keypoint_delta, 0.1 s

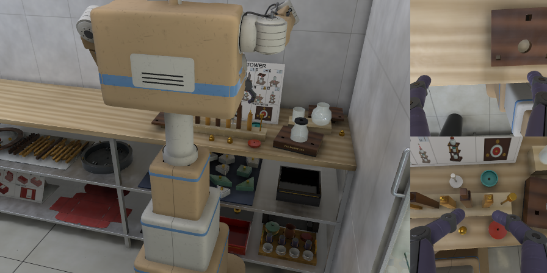R 166 636 1446, 18 85 49, 94 -1 -34, 36, tips 0 -27 146, 0 26 147. L -283 657 1591, 0 100 0, 97 0 -26, 126, tips 0 75 146, 0 -74 147. Base. Camera 838, 0 49 87, 100 0 0

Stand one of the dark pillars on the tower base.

R483495508486502498496504500t500500500i500501500 L500500500 B500500500
